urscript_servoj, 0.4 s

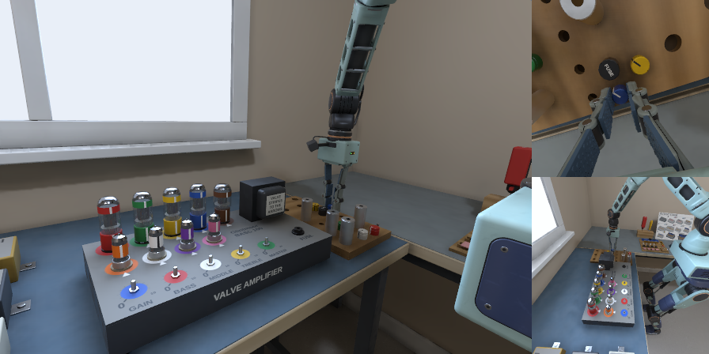R joints 14 52 -15 93 20 38 52, 516 -226 44, 0 1 -100, 100 -4 0, 21. Torso joints 388. Base. Camera 51 382 297, 76 -60 -24, -61 -79 5
servoj([0.2490, 0.9037, -0.2665, 1.6185, 0.3513, 0.6698, 0.9131])
rq_move(217)
set_torso([0.388])
set_base([0.000, 0.000, 0.0000])

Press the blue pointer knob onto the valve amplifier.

servoj([0.2242, 0.7978, -0.3021, 1.6319, 0.3231, 0.7638, 0.9335])
rq_move(238)
set_base([0.000, 0.000, -0.0003])
